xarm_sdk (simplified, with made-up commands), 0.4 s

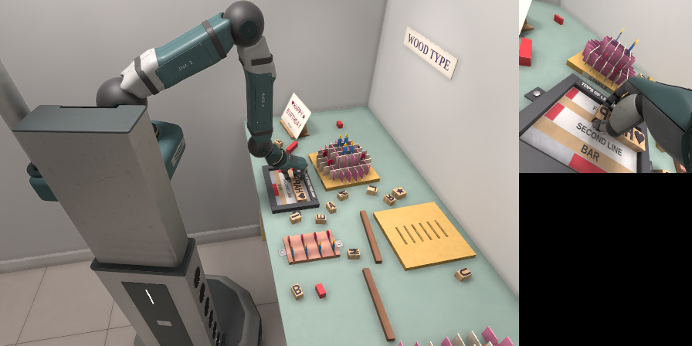R 268 -415 28, 15 -1 -99, 23 -97 4, 15, tips 15 27 124, 16 68 125, 6 45 63. Base. Camera -608 -423 824, 74 11 -66, 11 -99 -5
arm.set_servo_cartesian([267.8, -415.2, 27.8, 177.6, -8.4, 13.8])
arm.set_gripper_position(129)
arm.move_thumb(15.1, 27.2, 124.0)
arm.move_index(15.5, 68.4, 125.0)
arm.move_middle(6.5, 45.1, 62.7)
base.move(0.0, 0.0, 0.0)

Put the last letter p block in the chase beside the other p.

arm.set_servo_cartesian([265.6, -415.9, 26.4, 177.5, -8.3, 13.7])
arm.set_gripper_position(0)
arm.move_thumb(17.5, 35.3, 121.8)
arm.move_index(16.6, 60.4, 123.0)
arm.move_middle(6.5, 45.1, 62.6)
